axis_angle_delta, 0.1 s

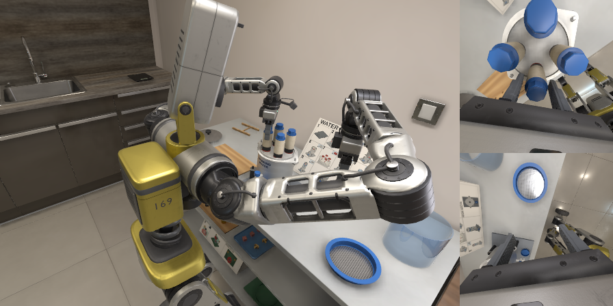R 398 -254 353, 0 0 -100, -87 -50 0, 88. L 479 136 280, 0 1 -100, -78 -63 -1, 50. Base. Camera -202 -550 767, 49 70 -53, 83 -56 3

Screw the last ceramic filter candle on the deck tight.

right position: 0.0 0.0 0.0
left rotation: 0.00 0.00 1.00 29.0
base: 0.0 0.0 0.0
